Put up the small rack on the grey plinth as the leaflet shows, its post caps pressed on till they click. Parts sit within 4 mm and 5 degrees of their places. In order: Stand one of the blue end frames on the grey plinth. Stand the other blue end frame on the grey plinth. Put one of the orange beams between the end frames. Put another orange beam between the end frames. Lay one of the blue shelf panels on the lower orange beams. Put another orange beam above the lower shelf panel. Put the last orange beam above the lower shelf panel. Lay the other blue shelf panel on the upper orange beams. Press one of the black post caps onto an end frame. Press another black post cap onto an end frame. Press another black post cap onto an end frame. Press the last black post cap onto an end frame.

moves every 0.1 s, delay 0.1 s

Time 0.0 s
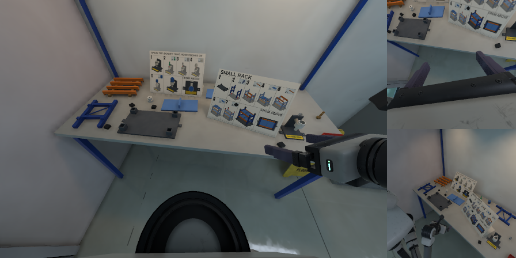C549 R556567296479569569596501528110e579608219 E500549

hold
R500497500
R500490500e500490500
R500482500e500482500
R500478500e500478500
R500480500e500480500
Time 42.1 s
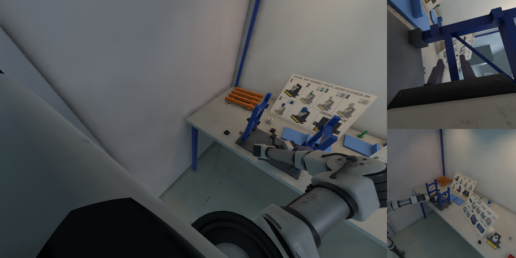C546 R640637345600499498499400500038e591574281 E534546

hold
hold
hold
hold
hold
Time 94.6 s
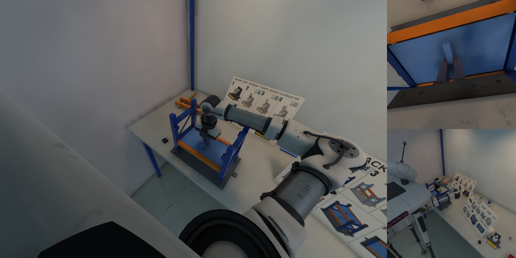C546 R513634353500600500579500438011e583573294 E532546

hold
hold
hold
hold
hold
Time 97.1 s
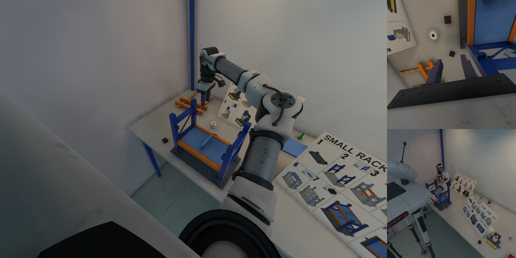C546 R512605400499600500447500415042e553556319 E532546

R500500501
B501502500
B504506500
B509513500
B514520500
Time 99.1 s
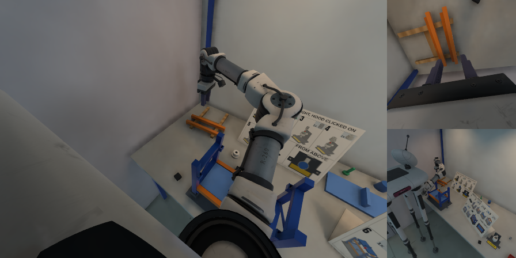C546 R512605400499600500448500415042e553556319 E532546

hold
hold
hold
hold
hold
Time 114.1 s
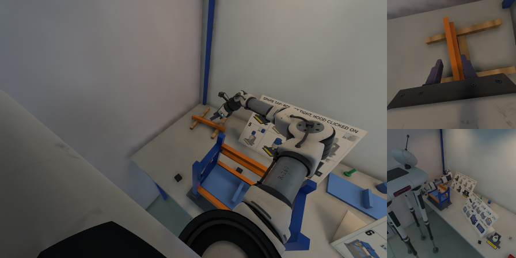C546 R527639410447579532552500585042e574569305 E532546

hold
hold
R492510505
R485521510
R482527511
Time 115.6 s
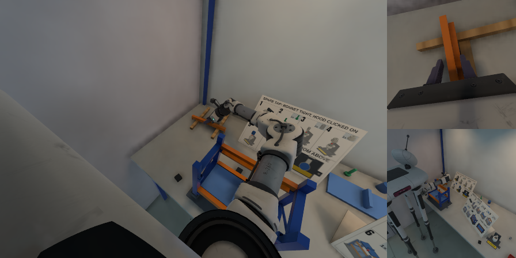C546 R518653416447579532552501585025e567579313 E532546

hold
hold
hold
hold
hold
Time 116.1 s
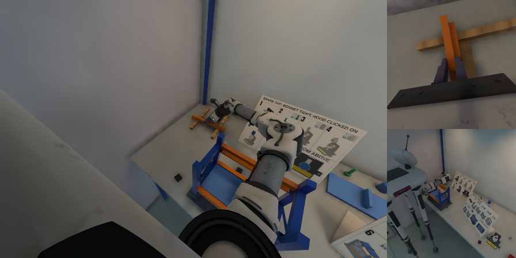C546 R518653417447579532552500585017e567579313 E532546

hold
R500485500
R498470498
R492461492499498499500
R483464483497495498500
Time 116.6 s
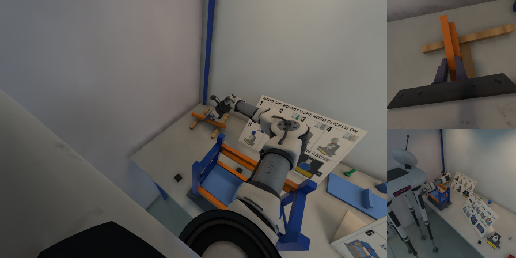C546 R516643415447579531551501586017e568572312 E532546

R470473472495491496500e496465497
R458481462493489496500
R454482456494490497500
R456478455495492497500
R459474456496493498500
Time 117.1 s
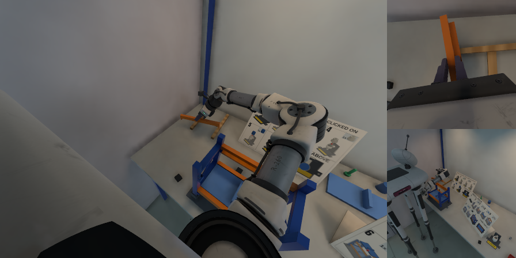C546 R499633398449584517539505592017e566559310 E532546

R459471457496494499500e503484490
R460469458e510497489
R462467458498498500500e511500489
R463464459e509501491
R464463460500499500500e507504494
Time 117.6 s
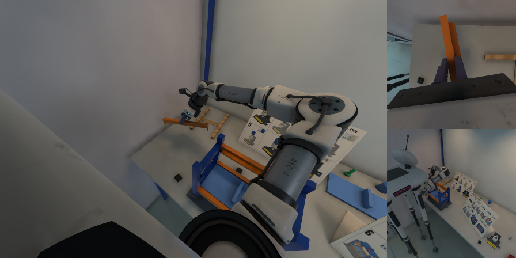C546 R476615374450586509532509594017e569550304 E532546

R464463460e505503496
R464464460501501501500e501498498
R463465460501502501500e497497502
R462466460501503501500e495500506
R462467460502504502500e491502510
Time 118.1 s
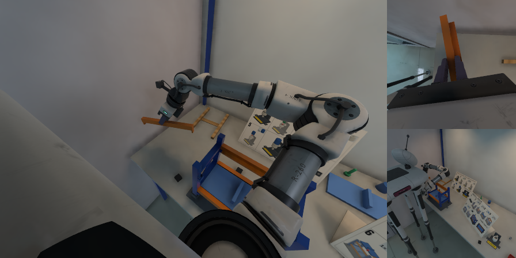C546 R458596352449585512535507593017e569549304 E532546

R462468461503505502500e487497511
R461468460503505502500e482493514
R460469460504506502500e475494519
R460470461504507503500e470500525
R461472463504507503500e464499526
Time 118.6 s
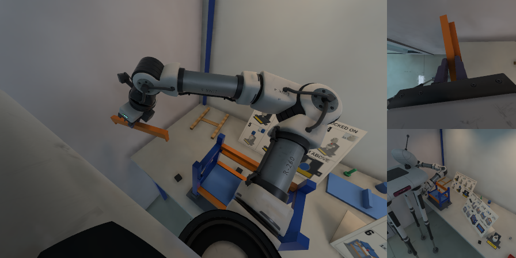C546 R438580331448582523544503590017e558547312 E532546

R466475468504507503500e462498524
R473480474504506503500e465500520
R484489485e478502513
R494496495e492501505
Re499501501
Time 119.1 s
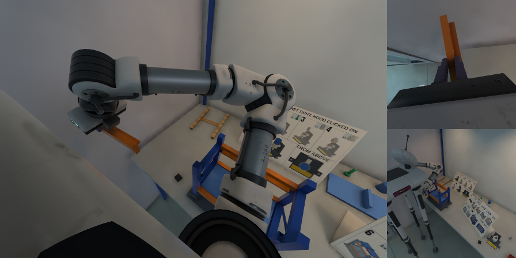C546 R426572320447579531551501586017e544547320 E532546

hold
hold
B500498500
B500494499
B501489498
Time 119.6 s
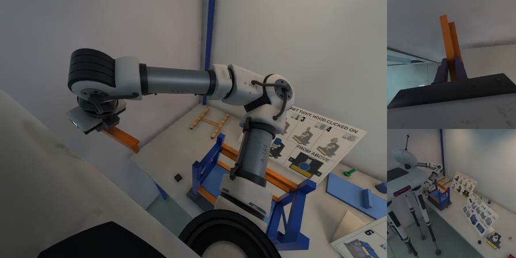C546 R426572320447579531551501586017e544547320 E532546

B501484497
B502480496
B502476496
B503473495
B503469494
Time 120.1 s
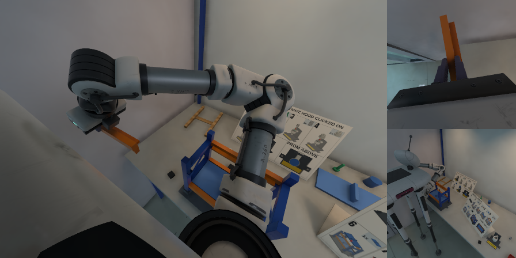C546 R426572320447579531551501586017e544547320 E532546

B503466494
B503463494
B503460493
B503458492
B503456492
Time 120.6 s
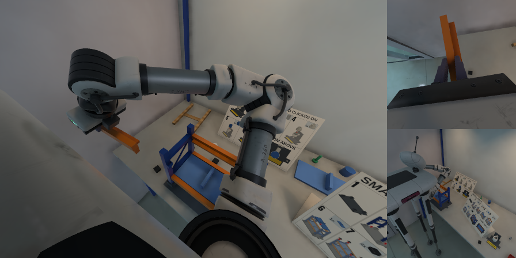C546 R426572320447579531551501586017e542547321 E532546

B504455492
B504455492
B504455491
B504455491
B504455492
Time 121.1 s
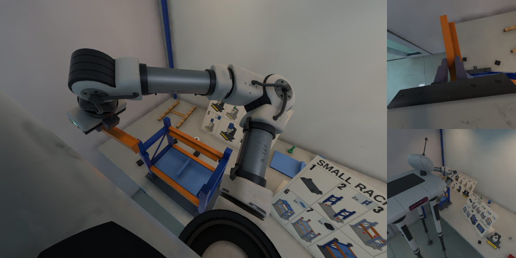C546 R426572320447579531551501586017e544547320 E532546

B503456492
B503457492
B503459493
B503462493
B503465494
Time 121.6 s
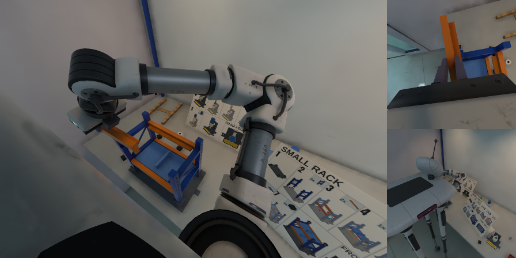C546 R426572320447579531551501586017e544547320 E532546

B503468494
R500500500 B503471495
B502475495
B502479496
B501483497
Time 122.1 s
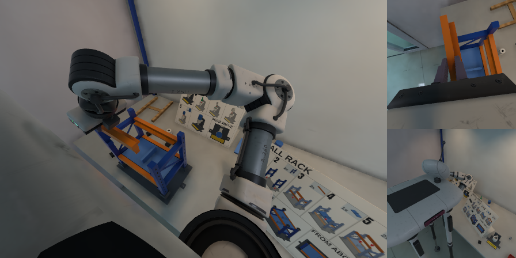C546 R426572320447579531551501586017e544547320 E532546

B501487498
B501492499
hold
hold
hold
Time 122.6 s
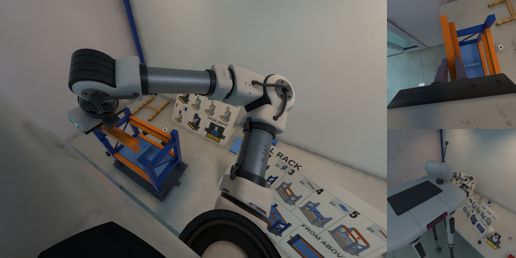C546 R426572320447579531551501586017e544547320 E532546

hold
hold
hold
hold
R499508503
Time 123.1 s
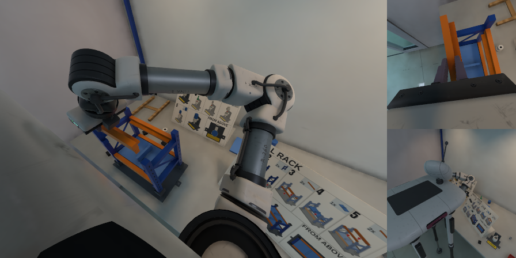C546 R426572320447579531551501586017e544547320 E532546

R499516505
R499521504
R500520502
R500512500
hold
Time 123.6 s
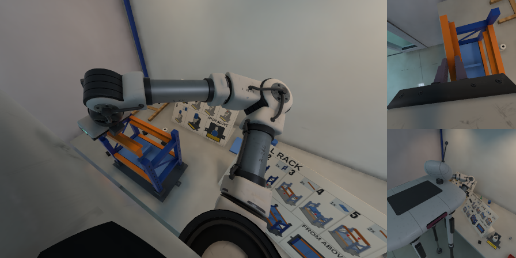C546 R426580322447579531551501586017e545551321 E532546

hold
hold
R500500500
hold
hold
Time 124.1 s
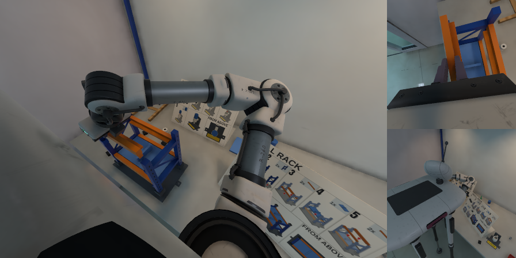C546 R426580322447579531551501586017e545551321 E532546

hold
R500503500
R499507500501501501500
R499509500
R500510499
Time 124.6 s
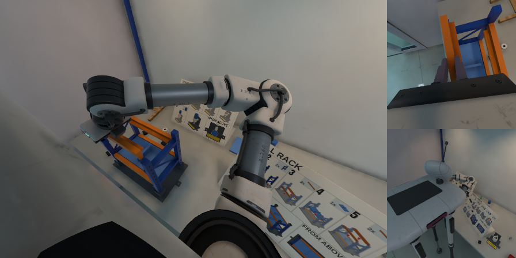C546 R425583322447578532552500586017e545551321 E532546

R500514499
R500519500
R500525500
R501529500
R501525500
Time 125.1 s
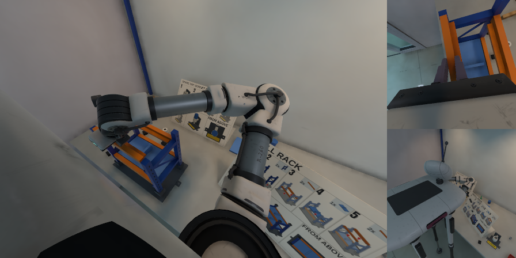C546 R425594322446578532552500585017e545555323 E532546

R500518500
R500513499
R500511499
R500511500
R500512500
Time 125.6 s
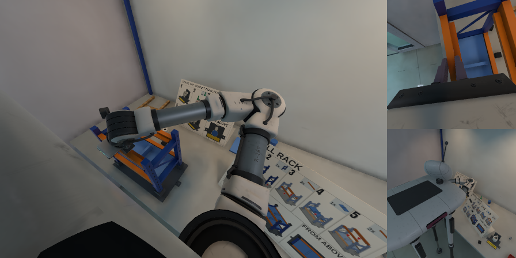C546 R425601322446578532552500585017e545558324 E532546

hold
hold
R500501500
hold
hold
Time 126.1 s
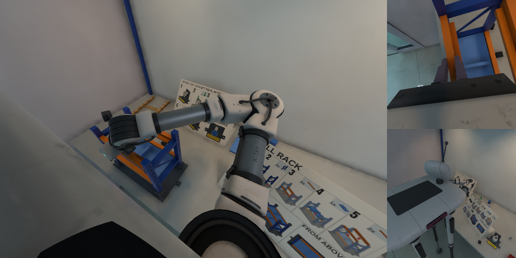C546 R425604322446578532552500585017e545559324 E532546

R500501500500500500517
hold
hold
hold
hold
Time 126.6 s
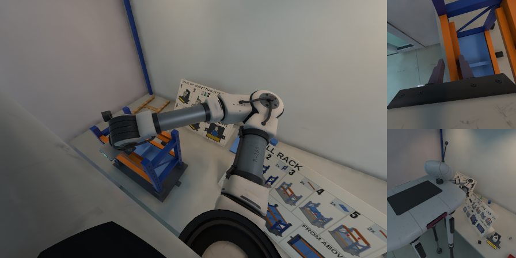C546 R425604322446578532552500585034e545560324 E532546

hold
hold
hold
R503489498
R506477496500500500511
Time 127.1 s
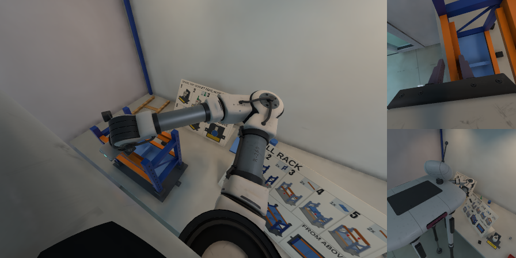C546 R426603321446578532552500585034e546559324 E532546

R507466496
R506462497
R503460499
R501462500
R500469500e497491498
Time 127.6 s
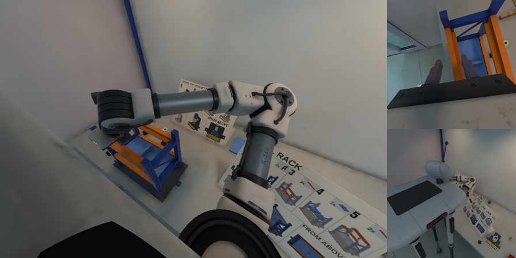C546 R428583320446578532552500585045e548551320 E532546

R500479500
R499489501
hold
hold
hold
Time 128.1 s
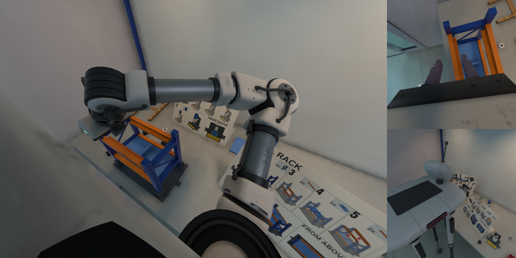C546 R428577320446578532552500585045e547549320 E532546

hold
hold
R503502504499501499500
R510506516497505498500
R520512532495510497500e515501492
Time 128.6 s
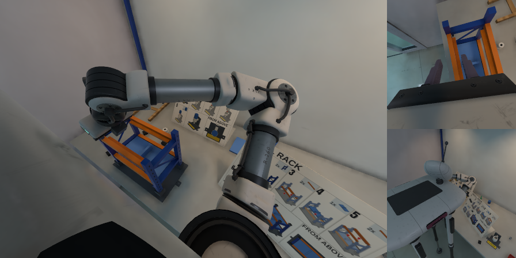C546 R430578323448579532554501584045e548550320 E532546

R534520548492516496500e522501487
R550527561489522495500e529501482
R568534569487527494500e532503478
R588541572486530494500e537503471
R609546568485534494500e539503466
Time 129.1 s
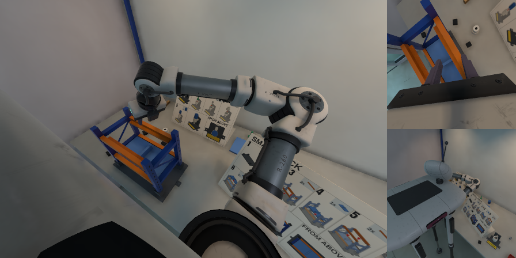C546 R454592351467589532580508559045e559551313 E532546

R627550558484536495500e539503461
R640552542483537495500e538504457
R648552523484538496500e535504454
R648549503486537496500e531503453
R641545485487534497500e526502454
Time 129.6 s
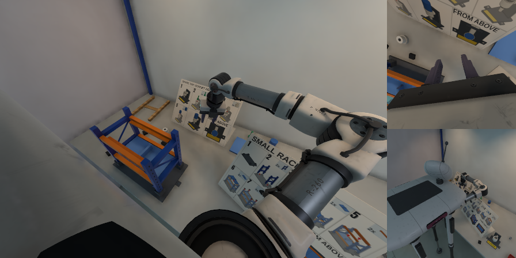C546 R530620374493598516599509489045e583554287 E532546

R627540471488530497500e521502457
R607533464490526497500e516502463
R584525464492521498500e511501470
R559517471495515499500e507500479
R533509482497508499500
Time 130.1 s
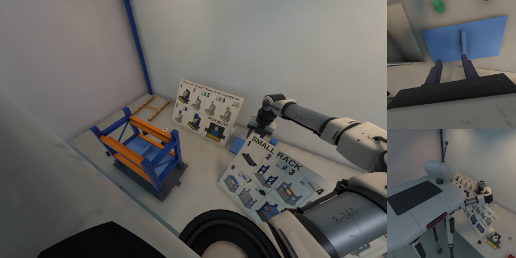C546 R582636359499600501585501448045e591555270 E532546

R512503493
R502501498499501499500
hold
hold
hold
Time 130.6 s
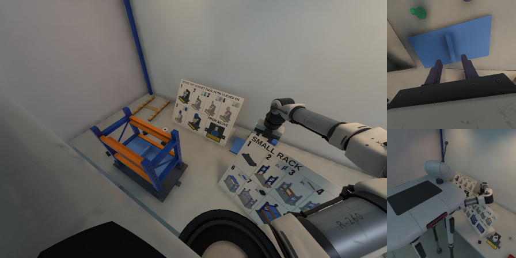C546 R585637357500600500584500445045e591555269 E532546

hold
R499512501
R499522501
R500519500
hold
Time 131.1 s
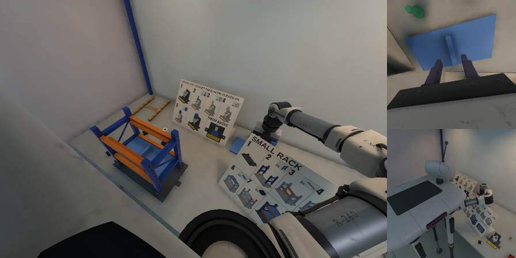C546 R585643357500600500584500445045e591558270 E532546

hold
hold
hold
R500511501
R501521501501499500500
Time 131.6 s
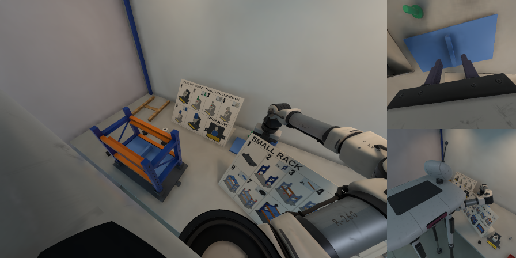C546 R585645357500600500584500445045e592559270 E532546

R501525501
R501522501
R500520501
R500517501
R500510500
